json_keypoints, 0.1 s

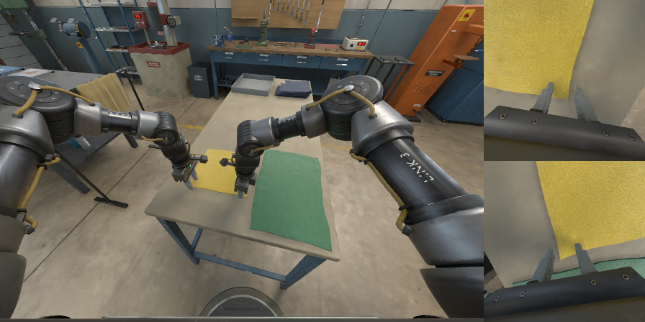R 514 0 848, 6 8 -100, 98 -21 4, 40. L 558 211 848, 2 -9 -100, -98 21 -3, 40. Base. Head 0 45. Camera 131 0 1404, 71 0 -71, 0 -100 0
{"right": {"points": [507.3, -9.9, 967.5, 484.7, 5.9, 846.9, 543.3, -6.7, 849.2]}, "left": {"points": [556.4, 222.4, 967.4, 528.9, 217.4, 846.9, 587.6, 205.1, 849.0]}, "base": [0.0, 0.0, 0.000], "head": [-0.001, 0.785]}

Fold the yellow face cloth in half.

{"right": {"points": [507.5, -10.8, 963.3, 484.9, 5.0, 842.7, 543.5, -7.6, 845.0]}, "left": {"points": [556.6, 222.6, 963.2, 529.1, 217.5, 842.7, 587.8, 205.2, 844.8]}, "base": [0.2, 0.0, 0.000]}
